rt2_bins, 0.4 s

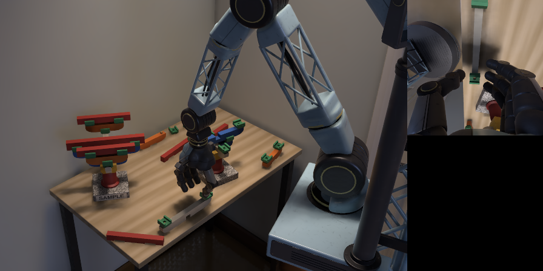R 509 -31 101, -1 -1 -100, 95 -30 0, 43, tips 0 -34 176, 30 32 178, 0 32 179, -30 32 178. Camera -102 1186 1226, 36 -74 -56, -89 -45 1

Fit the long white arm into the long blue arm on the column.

0 129 129 115 128 128 128 183 128 128 128 128 128 128 128 128 128 128 128 128
